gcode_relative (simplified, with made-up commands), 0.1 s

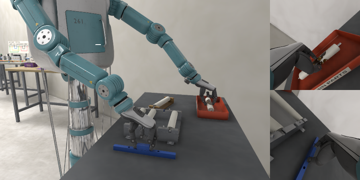R 569 -121 31, 0 0 -100, 90 43 0, 24, tips 15 20 124, 16 72 125, 6 45 63. L 560 453 39, 12 7 -99, -88 -45 -14, 12, tips 15 -28 124, 16 -65 125, 7 -45 63. Base. Camera 933 -566 359, -65 72 -24, 74 67 0

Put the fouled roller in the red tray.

T1 G91 G1 X0.0 Y0.0 Z0.0 A0.0 B0.0 C0.0 S8.8
T2 G91 G1 X-0.1 Y-0.2 Z-4.2 A0.0 B0.0 C0.0 S0.0
